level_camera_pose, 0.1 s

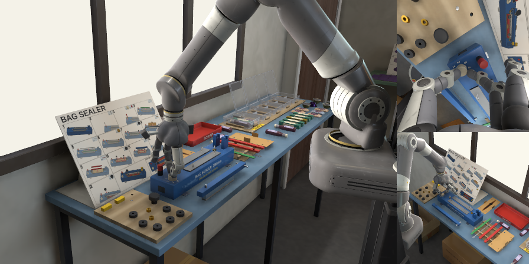R -70 519 1078, -2 100 5, -38 -5 92, 12, tips 0 -16 171, 30 100 175, 0 19 176, -30 99 175. Base. Camera 595, 1 34 94, 100 -3 0
R483630520498600505462495592012t500500500i500500500m500500500r500500500 B500500500

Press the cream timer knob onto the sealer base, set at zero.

R483631519498600505462495592025t500489504m500503501
